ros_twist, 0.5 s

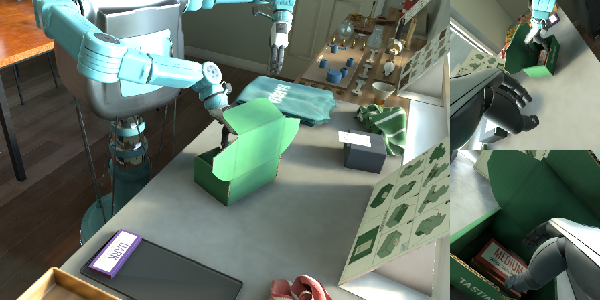R 555 -15 88, 12 0 -99, 99 -5 12, 64, tips 15 7 125, 21 86 125, 4 86 125. L 419 292 225, -1 0 -100, -71 71 0, 26, tips 15 -26 124, 21 -67 125, 4 -68 125. Base. Camera 1117 -706 688, -55 63 -55, 72 69 8

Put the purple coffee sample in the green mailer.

right_twist: {linear: {x: -0.054, y: -0.150, z: 0.059}, angular: {x: -0.01, y: -0.17, z: 0.01}}
right_gripper: {position: 0.065}
right_thumb: {thumb_x: 0.000, thumb_y: 0.000, thumb_z: 0.000}
right_index: {index_x: 0.000, index_y: 0.000, index_z: 0.000}
right_middle: {middle_x: 0.000, middle_y: 0.000, middle_z: 0.000}
left_twist: {linear: {x: 0.000, y: 0.000, z: 0.000}, angular: {x: 0.00, y: 0.00, z: 0.00}}
left_gripper: {position: 0.026}
left_thumb: {thumb_x: 0.000, thumb_y: 0.000, thumb_z: 0.000}
left_index: {index_x: 0.000, index_y: 0.000, index_z: 0.000}
left_middle: {middle_x: 0.000, middle_y: 0.000, middle_z: 0.000}
cmd_vel: {linear: {x: 0.000, y: 0.000}, angular: {z: 0.000}}
